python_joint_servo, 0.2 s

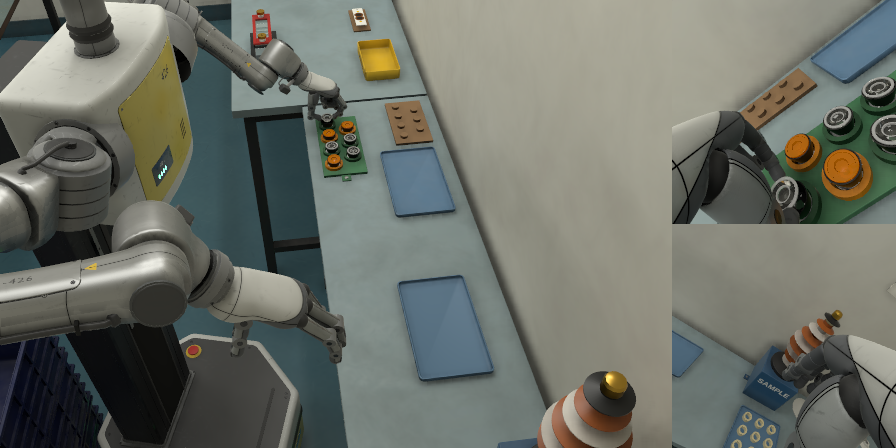R joints 78 122 -72 131 -82 46 -158, 418 -376 1241, 5 1 -100, 98 18 5, 104, tips 9 -10 133, 25 112 135, 7 113 135, -11 113 131. L joints -47 64 -2 105 11 -17 59, 278 642 834, 5 2 -100, -96 -28 -5, 16, tips 16 -28 122, 18 -73 123, 7 -48 72, -11 -46 64. Torso joints 835. Base. Camera 577 -823 1920, -14 69 -71, 99 16 -3
right.servo_j([1.354, 2.138, -1.261, 2.287, -1.436, 0.811, -2.766])
right.gripper.move(0.104)
right.move_thumb(0.009, -0.010, 0.133)
right.move_index(0.025, 0.112, 0.135)
right.move_middle(0.007, 0.113, 0.135)
right.move_ring(-0.011, 0.113, 0.131)
left.servo_j([-0.826, 1.118, -0.036, 1.841, 0.195, -0.290, 1.038])
left.gripper.move(0.016)
left.move_thumb(0.016, -0.028, 0.122)
left.move_index(0.018, -0.073, 0.123)
left.move_middle(0.007, -0.048, 0.072)
left.move_ring(-0.011, -0.046, 0.064)
torso.move(0.835)
base.move(0.000, 0.000, 0.000)

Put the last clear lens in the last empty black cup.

left.servo_j([-0.826, 1.117, -0.035, 1.845, 0.194, -0.294, 1.039])
left.gripper.move(0.001)
left.move_thumb(0.016, -0.030, 0.122)
left.move_index(0.018, -0.071, 0.123)
